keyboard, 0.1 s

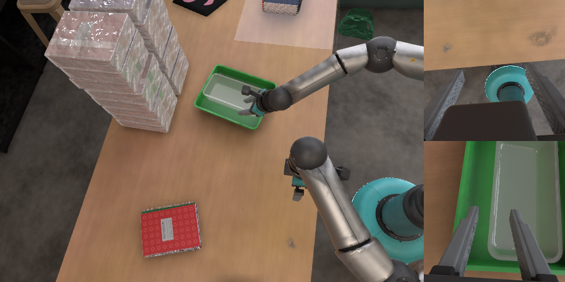R -57 991 519, -52 79 34, 46 -8 88, 40. L 88 828 199, 0 100 0, 21 0 98, 80. Camera 1070, -16 92 37, 98 17 0

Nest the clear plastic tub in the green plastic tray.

R> d7 r20 s5
